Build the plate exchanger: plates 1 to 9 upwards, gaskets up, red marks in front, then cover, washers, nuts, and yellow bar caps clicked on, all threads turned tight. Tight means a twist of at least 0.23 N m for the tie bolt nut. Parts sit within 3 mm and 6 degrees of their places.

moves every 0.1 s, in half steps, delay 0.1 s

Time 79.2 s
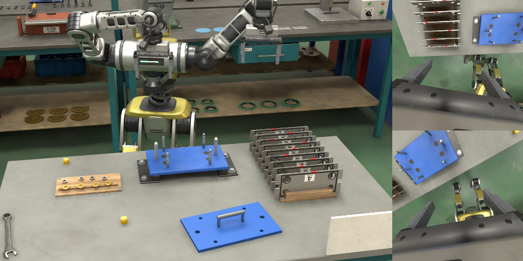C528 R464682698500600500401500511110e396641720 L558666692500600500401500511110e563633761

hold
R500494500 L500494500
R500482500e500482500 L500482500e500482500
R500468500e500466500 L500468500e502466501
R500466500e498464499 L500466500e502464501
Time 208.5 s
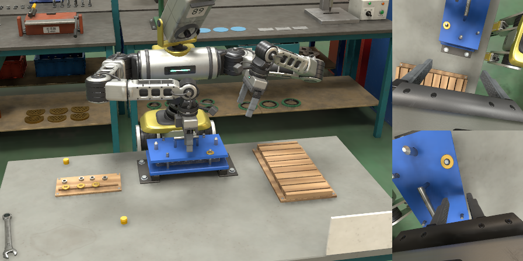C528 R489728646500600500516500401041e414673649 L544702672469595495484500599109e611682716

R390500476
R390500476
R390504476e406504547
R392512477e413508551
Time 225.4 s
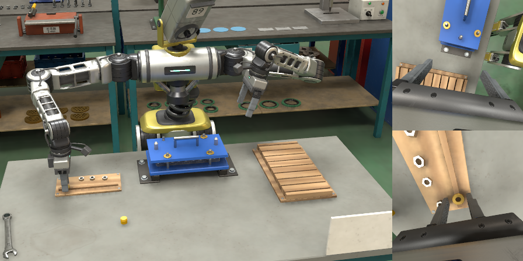C528 R391754626500600500516500401040e362684690 L544702672469595495484500599109e611682715

hold
R500500500500500500460
hold
hold
hold
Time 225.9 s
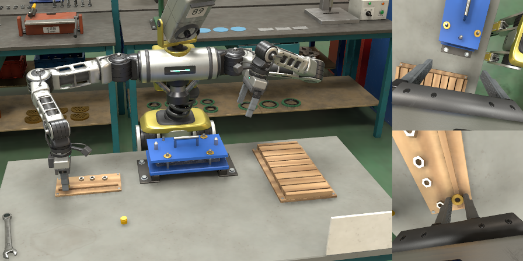C528 R391754626500600500516500401027e362684690 L544702672469595495484500599109e611682715

R500496500e499490497
R500492500e501490498
R506482502
R516474509
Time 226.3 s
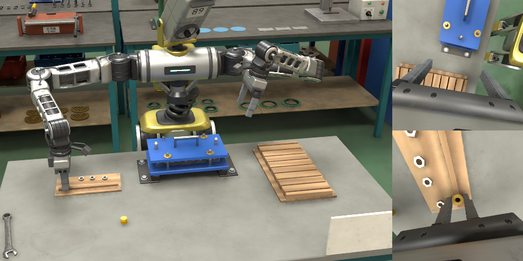C528 R391753626500600500516500401027e362683690 L544702672469595495484500599109e611682715

R534466520
R552464532
R568464542
R578464549
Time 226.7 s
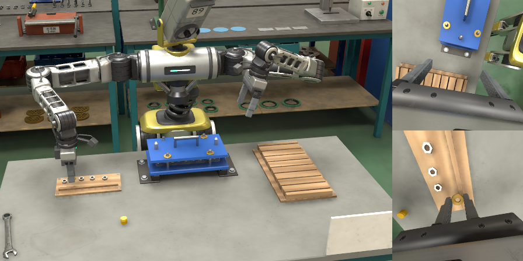C528 R400746631499600500516500401027e361682692 L544702672469595495484500599109e611682716

R586464552
R587466554
R588466552
R586466552
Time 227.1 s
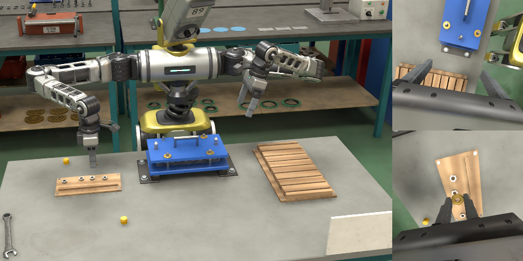C528 R416739641499600500516500401027e362681689 L544702672469595495484500599109e611682715

R586466552e525484456
R585466554e532478449
R585466554
R585466554
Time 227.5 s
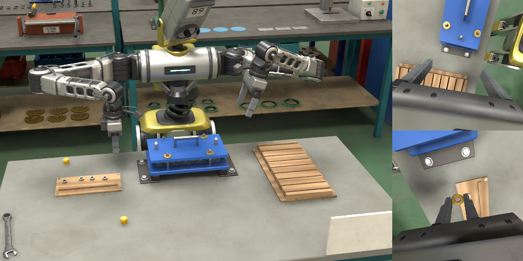C528 R434731652499600500516500401027e368678680 L544702672469595495484500599109e611682715

R588470552
R588476552
R588484552
R586496552
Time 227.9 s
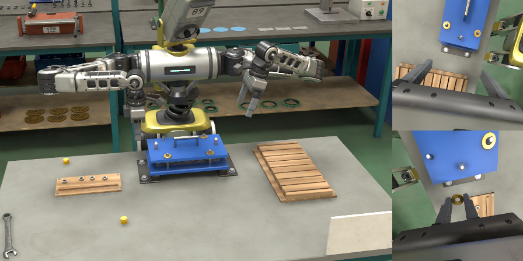C528 R455725665499600500517500401027e386672662 L544702672469595495484500599109e611682715

R577508547e589482447
R563516538
R542518527
R523516514
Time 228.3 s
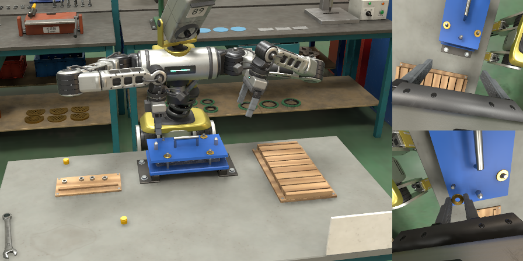C528 R470727675499600500517500401027e402670653 L544702672469595495484500599109e611682715

R509510505
hold
R500502500
R500500500
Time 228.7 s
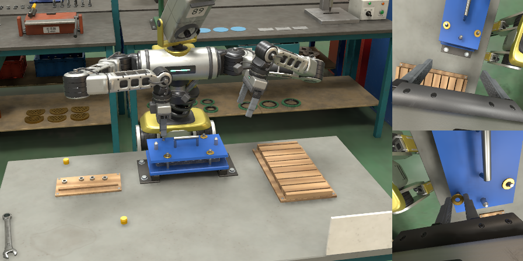C528 R472728676500600500516500401027e404671652 L544702672469595495484500599109e611682716

hold
R500502500
R500508500
R500514500
R500518500
R500518500
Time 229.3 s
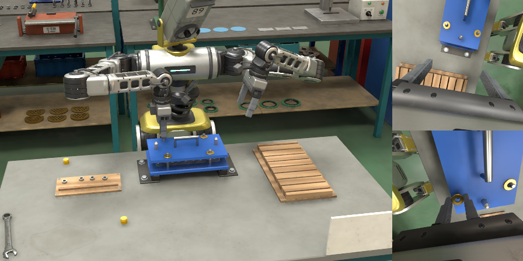C528 R472730676500600500516500401027e404672652 L544702672469595495484500599109e611682716

R502518501
R499518502
R499514502
R499508502500500500513
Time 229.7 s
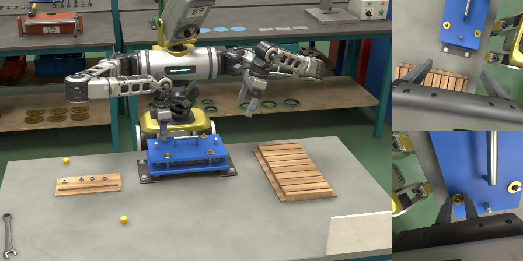C528 R472734676500600500516500401027e404675651 L544702672469595495484500599109e611682716

hold
hold
hold
R501496498
